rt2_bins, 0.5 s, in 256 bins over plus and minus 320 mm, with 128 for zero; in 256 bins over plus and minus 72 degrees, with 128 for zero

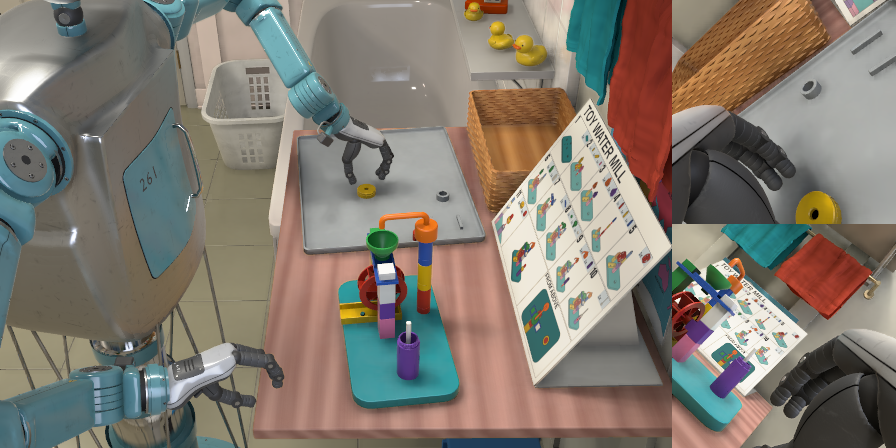R 310 -205 98, 60 30 -74, 66 34 67, 36, tips 15 21 125, 21 72 125, 5 73 126. L 368 429 51, 0 0 -100, -88 -47 0, 46, tips 15 -16 124, 21 -77 125, 4 -77 125. Base. Camera 578 -925 930, -16 79 -59, 98 18 -4

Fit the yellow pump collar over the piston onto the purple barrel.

0 128 128 128 128 128 128 159 128 128 128 128 128 128 128 128 128 128 127 118 128 128 128 133 128 128 128 128 128 128 128 128 128 128 128 128
